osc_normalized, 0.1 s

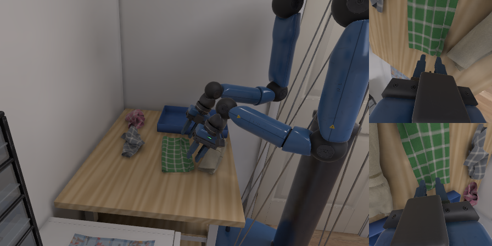R 432 -119 68, 43 4 -90, 90 3 43, 26. L 410 59 68, 44 2 -90, -90 -4 -44, 26. Base. Camera 480 828 583, -3 -90 -44, -100 0 6

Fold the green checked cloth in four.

[0.000, 0.000, 0.000, 0.000, 0.000, 0.000, 0.45, 0.000, 0.000, 0.000, 0.000, 0.000, 0.000, 0.44, 0.000, 0.000, 0.000]
